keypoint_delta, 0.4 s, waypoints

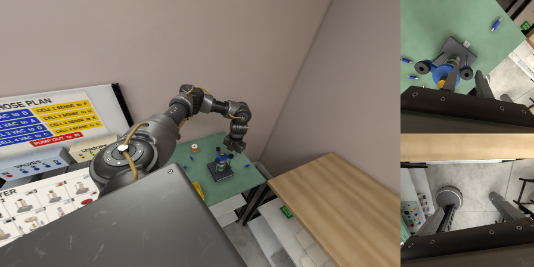R 571 317 -269, 0 100 0, 56 0 -83, 110. L 183 608 510, 0 100 0, 74 0 -68, 37. Head 56 41. Camera 1636, 0 65 76, 100 0 0

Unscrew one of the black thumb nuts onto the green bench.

R500500500 L499500500459499482543499519
